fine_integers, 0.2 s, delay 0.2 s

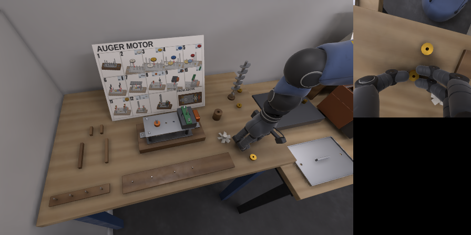R 689 -381 4, 1 0 -100, 3 100 0, 12, tips 0 -18 158, 15 17 160, -15 16 159. Base. Camera 530 34 588, 53 -28 -80, -42 -91 4
68917,-38068,375,420,31332,-32,1217,0,-1775,15759,1517,1737,15968,-1517,1647,15940,0,0,0

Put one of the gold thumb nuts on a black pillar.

68977,-37887,1139,419,31330,-27,0,0,-1321,15580,1517,1349,15775,-1517,1170,15749,-1,0,-3
